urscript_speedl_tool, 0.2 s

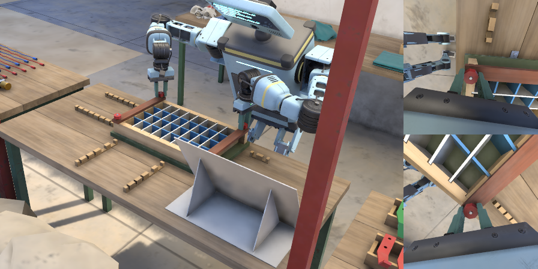R -141 881 1827, 0 100 -1, -93 0 -37, 29. L 221 881 1570, 0 100 -1, -69 0 -73, 29. Base. Camera 960, 3 51 86, 100 -5 0

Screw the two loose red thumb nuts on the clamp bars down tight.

speedl(in_tool([0.000, 0.000, 0.000, -0.02, 0.00, 1.99]), a=5) # right
rq_move(255) # right
speedl(in_tool([0.000, 0.000, 0.000, 0.02, 0.02, 1.96]), a=5) # left
rq_move(255) # left
set_base([0.000, 0.000, 0.00])
